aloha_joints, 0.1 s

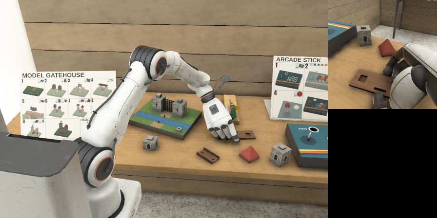R joints 22 50 77 -74 93 148, 567 -433 4, 13 -53 -84, -97 -23 0, 31, tips 23 30 159, 23 103 160, 9 61 106, -14 57 94, -30 56 84. Torso joints 457. Base. Camera -521 -351 794, 83 18 -53, 21 -98 -1
[0.392, 0.871, 1.339, -1.292, 1.620, 2.585, 0.23, 0.023, 0.030, 0.159, 0.023, 0.103, 0.160, 0.009, 0.061, 0.106, -0.014, 0.057, 0.094, -0.030, 0.056, 0.084, 0.457, 0.000, 0.000, 0.000]

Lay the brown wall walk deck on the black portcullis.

[0.392, 0.871, 1.340, -1.291, 1.619, 2.584, 0.19, 0.024, 0.035, 0.155, 0.024, 0.098, 0.156, 0.009, 0.061, 0.106, -0.014, 0.057, 0.094, -0.030, 0.056, 0.084, 0.457, 0.000, 0.000, 0.000]
